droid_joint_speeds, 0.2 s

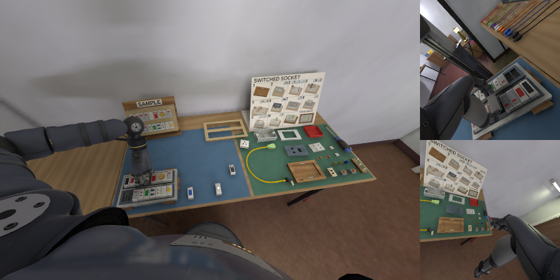R joints 88 112 -69 129 -97 73 -146, 360 -470 351, 0 0 -100, 97 -25 0, 96, tips 15 -12 123, 21 106 124, 4 106 125, -13 107 122, -28 104 102. L joints 56 74 -83 110 103 -90 -126, 296 345 79, 0 0 -100, 93 36 0, 41, tips 15 -19 124, 24 -74 125, 7 -75 125, -10 -42 57, -22 -41 52. Torso joints 752. Base. Camera 122 17 655, 59 14 -80, 23 -97 0

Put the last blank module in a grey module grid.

[0.00, -0.01, 0.00, 0.00, 0.00, 0.00, 0.00, 0.00, 0.000, 0.000, 0.000, 0.000, 0.000, 0.000, 0.000, 0.000, 0.000, 0.000, 0.000, 0.000, 0.000, 0.000, 0.000, -0.11, -0.08, -0.02, -0.20, 0.06, 0.09, -0.22, 0.73, 0.000, 0.000, 0.000, 0.000, 0.000, 0.000, 0.000, 0.000, 0.000, 0.000, 0.000, 0.000, 0.000, 0.000, 0.000, 0.000, 0.000, 0.000, 0.00]
